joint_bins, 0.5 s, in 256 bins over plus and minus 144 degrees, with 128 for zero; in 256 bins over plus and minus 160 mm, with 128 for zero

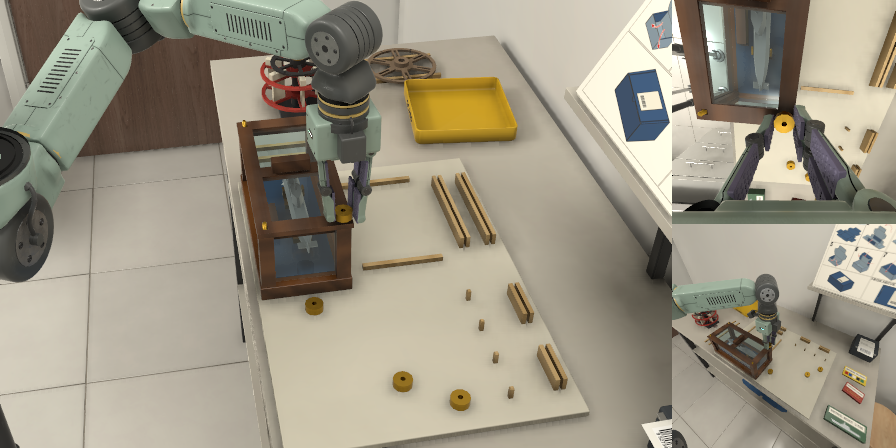R joints -62 111 75 108 65 97 -144, 662 27 154, 0 0 -100, 100 7 0, 24. Torso joints 565. Base. Camera 458 -913 891, 16 76 -62, 98 -20 0

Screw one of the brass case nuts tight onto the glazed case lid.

130 123 125 128 131 132 183 44 128 128 128 128
